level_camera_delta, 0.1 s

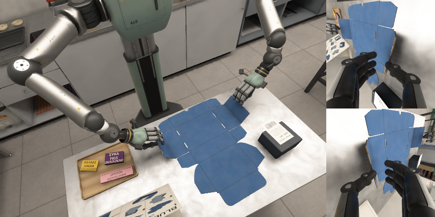R -113 782 404, 68 71 18, 66 -70 26, 19, tips 0 -19 144, 23 18 147, 0 18 147, -23 18 147. L 301 780 608, -57 70 -44, 60 71 35, 20, tips 0 20 144, 23 -18 147, 0 -18 147, -23 -18 147. Base. Camera 867, -9 80 60, 99 11 0

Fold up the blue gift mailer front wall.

R483504494501501499515t500485504i500500500m500500500r500500500 L514513507500500501512t500512504i500500500m500500500r500500500 B500500500
